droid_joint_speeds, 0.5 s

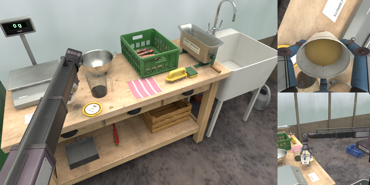R joints -69 184 220 23 -87 -23, 275 832 997, -34 19 -92, 2 98 19, 99, tips 0 -59 147, 51 27 147, -48 27 147. Torso joints 745. Camera 315 -136 1720, 29 70 -65, 91 -41 -3

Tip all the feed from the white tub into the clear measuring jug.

[-0.21, 0.003, 0.002, -0.61, -0.09, 0.23, 0.41, 0.000, 0.000, 0.000, 0.000, 0.000, 0.000, 0.000, 0.000, 0.000, 0.002]
